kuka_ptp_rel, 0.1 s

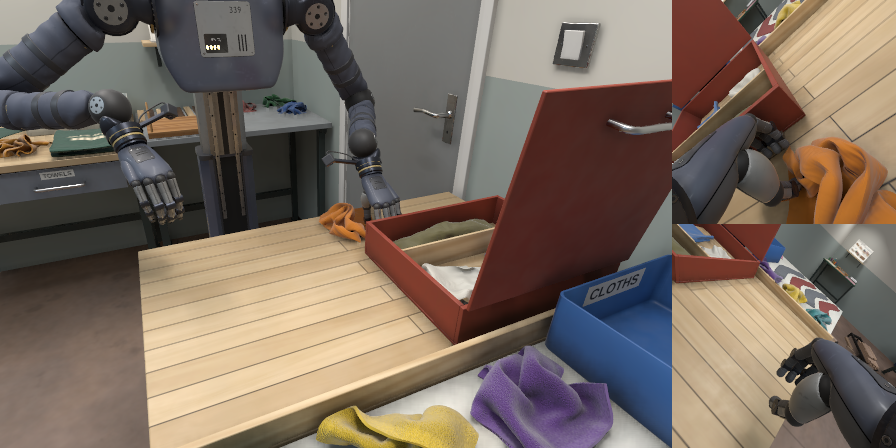R joints -6 58 -28 139 22 -58 42, 370 -189 951, 5 11 -99, 94 32 9, 28, tips 15 25 124, 21 68 126, 4 68 125, -13 69 121, -28 70 109. L joints -20 36 -15 118 6 -51 34, 386 264 819, 5 0 -100, -100 3 -5, 44, tips 15 -17 124, 21 -76 125, 4 -77 125, -12 -77 122, -27 -79 109. Torso joints 808. Base. Camera 1165 -195 1304, -81 37 -46, 41 91 1

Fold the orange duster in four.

R: GRIP(27.6)
L: PTP_REL {A1 0.40, A2 0.11, A3 -0.21, A4 -0.23, A5 0.53, A6 -0.49, A7 -0.15}
L: GRIP(44.2)
L: SET_thumb({thumb_x 0.0, thumb_y 0.1, thumb_z 1.1})
